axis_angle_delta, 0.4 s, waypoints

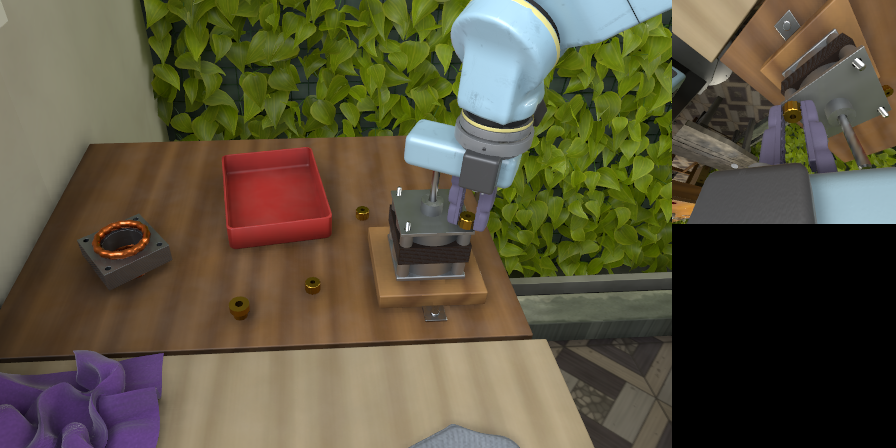R 445 -225 108, 0 0 -100, 87 -49 0, 16. Camera 618 215 463, -5 -77 -63, -100 6 1

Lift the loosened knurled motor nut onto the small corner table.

position: -0.1 -0.6 0.2; rotation: 0.00 0.00 1.00 48.9; gripper: 0.0
